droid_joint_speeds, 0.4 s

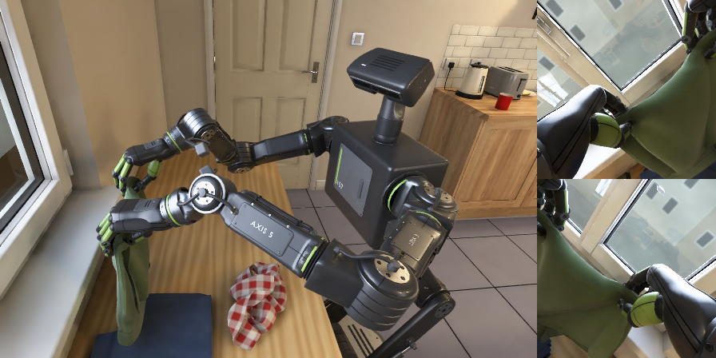R joints 71 13 -39 88 24 -82 32, 656 -58 1125, 41 8 -91, 89 17 42, 3, tips 21 46 121, 24 64 126, 5 63 125, -13 58 122, -28 59 109. L joints 98 39 -83 87 60 -50 40, 667 133 1125, 40 -13 -91, -86 28 -42, 1, tips 17 -47 120, 19 -64 126, 4 -63 125, -13 -59 122, -28 -59 109. Torso joints 396. Base. Camera 576 680 1574, -28 -81 -51, -95 30 5

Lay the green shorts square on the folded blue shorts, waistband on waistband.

[0.07, -0.26, -0.11, -0.36, -0.22, 0.19, 0.10, 1.00, 0.000, 0.000, 0.000, 0.000, 0.000, 0.000, 0.000, 0.000, 0.000, 0.000, 0.000, 0.000, 0.000, 0.000, 0.000, -0.08, 0.05, 0.04, -0.36, 0.31, 0.26, -0.53, 1.00, 0.000, 0.000, 0.000, 0.000, 0.000, 0.000, 0.000, 0.000, 0.000, 0.000, 0.000, 0.000, 0.000, 0.000, 0.000, 0.000, 0.000, 0.000, 0.000]
